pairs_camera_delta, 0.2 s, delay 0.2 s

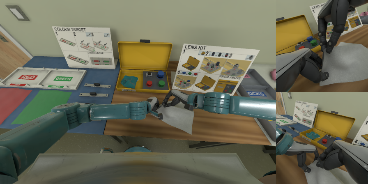R 147 66 500, -49 58 65, -14 -79 60, 0, tips 15 39 125, 21 52 126, 4 52 124. L 115 107 563, 41 60 69, -23 80 -56, 21, tips 15 -30 124, 21 -64 125, 4 -66 124. Base. Head 0 55. Camera 556, 0 -57 -82

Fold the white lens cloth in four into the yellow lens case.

R: position x=+0 y=-2 z=-4 rotation rx=-0.5 ry=-0.8 rz=+0.6 thumb thumb_x=+2 thumb_y=+11 thumb_z=-3 index index_x=-1 index_y=-8 index_z=-3 middle middle_x=+0 middle_y=-1 middle_z=+0 | L: position x=+0 y=+0 z=+0 grip=-2 thumb thumb_x=-1 thumb_y=+0 thumb_z=+0 index index_x=+0 index_y=+1 index_z=+1 middle middle_x=+0 middle_y=+2 middle_z=+0 | base forward=+0 left=+0 turn_left=+0.0 | head pan=+0.1 tilt=+0.0
